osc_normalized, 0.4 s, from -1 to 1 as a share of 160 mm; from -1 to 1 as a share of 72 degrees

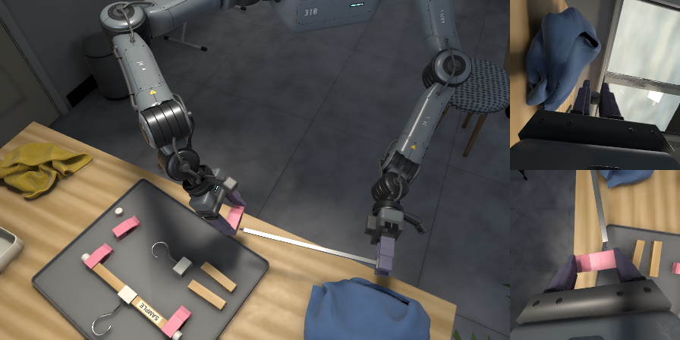R 553 -395 886, 24 43 -87, 87 -49 0, 66. L 747 -108 874, 87 -48 0, 1 1 100, 20. Camera 985 -420 1630, -59 11 -80, 23 97 -3

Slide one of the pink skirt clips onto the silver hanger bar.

[0.025, 0.033, 0.002, 0.000, 0.000, 0.000, -0.19, 0.000, 0.000, 0.000, 0.000, 0.000, 0.000, 1.00]
